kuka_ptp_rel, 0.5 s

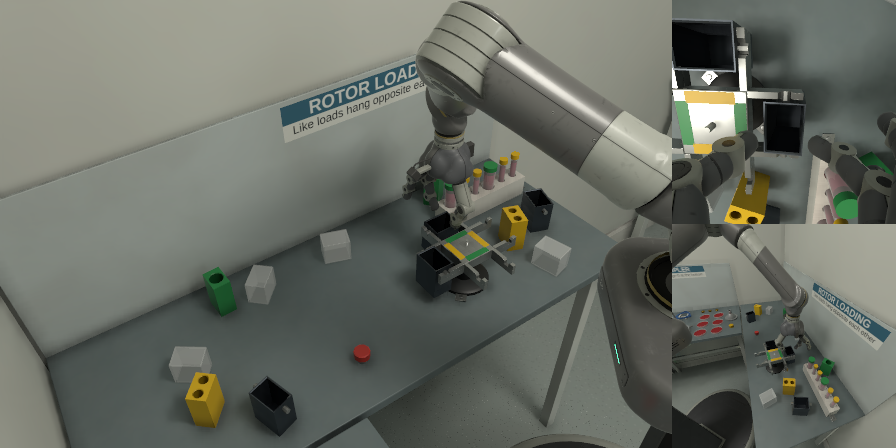R joints 10 58 -53 106 44 60 -60, 399 -404 138, -1 2 -100, 65 -76 -2, 50, tips 0 -39 176, 30 98 174, 0 35 178, -30 98 174. Torso joints 857. Base. Camera 412 621 980, 17 -74 -65, -98 -17 -6

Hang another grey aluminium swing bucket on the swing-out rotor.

PTP_REL {A1 4.75, A2 4.43, A3 -8.82, A4 1.14, A5 4.34, A6 8.31, A7 23.32}
GRIP(55.4)
SET_thumb({thumb_x 0.0, thumb_y 1.1, thumb_z 0.6})
SET_index({index_x 0.0, index_y 21.3, index_z -13.8})
SET_ring({ring_x 0.0, ring_y 21.3, ring_z -13.8})
